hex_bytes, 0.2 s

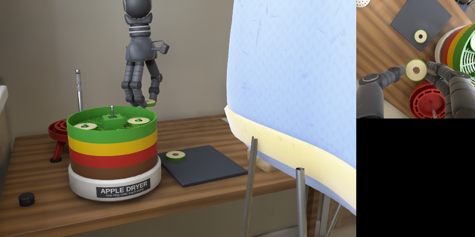R -95 229 980, 6 100 -4, -49 0 -87, 49, tips 0 -36 176, 15 35 178, -15 35 177. Base. Camera 400, 0 28 96, 100 0 0

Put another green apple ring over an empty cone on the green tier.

7329A46B97E07C69B1C6C800800800800800800800800800800800800
